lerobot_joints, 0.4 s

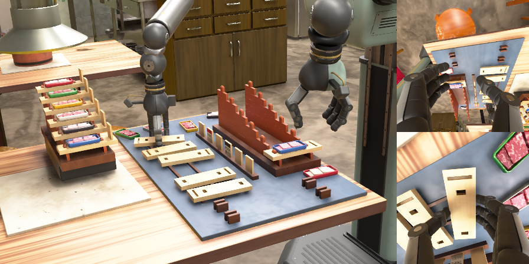R joints 91 20 -119 70 -63 10 -108, 618 -178 34, 0 0 -100, -34 -94 0, 45, tips 0 -32 145, 23 31 147, 0 31 147, -23 31 147. L joints 123 72 -120 106 -83 24 -70, 452 386 233, -6 -25 -97, 97 -23 0, 53, tips 0 36 144, 23 -34 146, 0 -34 146, -23 -34 146. Torso joints 691. Base. Camera 1080 1266 616, -36 -87 -35, -92 40 -5
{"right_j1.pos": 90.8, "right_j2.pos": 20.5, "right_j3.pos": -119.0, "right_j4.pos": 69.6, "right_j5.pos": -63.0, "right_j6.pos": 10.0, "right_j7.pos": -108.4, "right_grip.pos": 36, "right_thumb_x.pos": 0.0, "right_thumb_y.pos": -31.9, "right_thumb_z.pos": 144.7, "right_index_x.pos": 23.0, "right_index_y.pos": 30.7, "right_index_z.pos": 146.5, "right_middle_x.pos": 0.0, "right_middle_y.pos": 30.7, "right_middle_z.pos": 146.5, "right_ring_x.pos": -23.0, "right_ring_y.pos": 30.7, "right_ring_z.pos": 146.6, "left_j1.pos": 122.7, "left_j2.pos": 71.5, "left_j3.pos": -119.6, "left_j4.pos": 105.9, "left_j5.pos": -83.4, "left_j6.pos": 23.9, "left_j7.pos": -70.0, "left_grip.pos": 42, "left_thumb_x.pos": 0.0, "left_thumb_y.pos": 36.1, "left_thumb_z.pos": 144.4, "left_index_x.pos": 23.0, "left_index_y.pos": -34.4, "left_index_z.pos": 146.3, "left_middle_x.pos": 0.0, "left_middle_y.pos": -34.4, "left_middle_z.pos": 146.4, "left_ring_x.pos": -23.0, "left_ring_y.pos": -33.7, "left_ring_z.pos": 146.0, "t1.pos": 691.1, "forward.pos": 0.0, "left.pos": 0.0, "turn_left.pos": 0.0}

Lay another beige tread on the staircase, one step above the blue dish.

{"right_j1.pos": 93.5, "right_j2.pos": 21.7, "right_j3.pos": -117.5, "right_j4.pos": 72.8, "right_j5.pos": -65.9, "right_j6.pos": 10.4, "right_j7.pos": -105.7, "right_grip.pos": 24, "right_thumb_x.pos": 0.0, "right_thumb_y.pos": -10.1, "right_thumb_z.pos": 138.2, "right_index_x.pos": 23.0, "right_index_y.pos": 18.7, "right_index_z.pos": 143.5, "right_middle_x.pos": 0.0, "right_middle_y.pos": 17.7, "right_middle_z.pos": 143.5, "right_ring_x.pos": -23.0, "right_ring_y.pos": 18.7, "right_ring_z.pos": 143.6, "left_j1.pos": 122.7, "left_j2.pos": 71.6, "left_j3.pos": -119.6, "left_j4.pos": 105.9, "left_j5.pos": -83.4, "left_j6.pos": 23.8, "left_j7.pos": -70.0, "left_grip.pos": 42, "left_thumb_x.pos": 0.0, "left_thumb_y.pos": 36.5, "left_thumb_z.pos": 144.4, "left_index_x.pos": 23.0, "left_index_y.pos": -34.8, "left_index_z.pos": 146.4, "left_middle_x.pos": 0.0, "left_middle_y.pos": -34.7, "left_middle_z.pos": 146.4, "left_ring_x.pos": -23.0, "left_ring_y.pos": -33.3, "left_ring_z.pos": 146.1, "t1.pos": 691.1, "forward.pos": 0.1, "left.pos": 0.1, "turn_left.pos": 0.0}
